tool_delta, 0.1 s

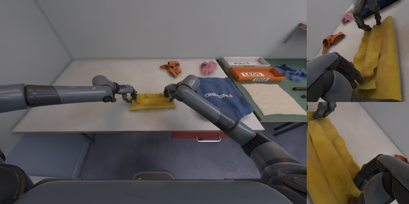R 106 533 458, 0 100 0, -53 0 85, 24, tips 17 26 124, 25 66 125, 6 66 125, -14 66 121. L -146 529 443, 7 100 5, -78 9 -61, 24, tips 17 -27 124, 25 -67 125, 6 -66 124, -14 -66 121. Base. Head 0 52. Camera 1359, 0 78 62, 100 0 0

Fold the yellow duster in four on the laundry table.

R501500490500500500499t500501500i500500500m500500500r500500500 L500500491498500497499t500499500i500501500m500501500r500500500 E501500
